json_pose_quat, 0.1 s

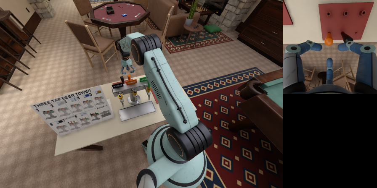R 642 -24 155, 0 0 -100, 69 73 0, 46, tips 0 -31 133, 27 15 132, -27 15 133. Base. Camera 30 177 788, 46 -26 -85, -49 -87 0
{"arm": {"position": [0.642, -0.024, 0.155], "rotation": [0.000, 0.369, 0.929, -0.001], "gripper": 0.046, "thumb": [0.000, -0.031, 0.133], "index": [0.027, 0.015, 0.132], "middle": [-0.027, 0.015, 0.133]}, "base": [0.000, 0.000, 0.000]}

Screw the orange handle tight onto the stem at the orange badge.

{"arm": {"position": [0.640, -0.025, 0.141], "rotation": [0.001, 0.370, 0.929, 0.000], "index": [0.027, 0.015, 0.133]}}
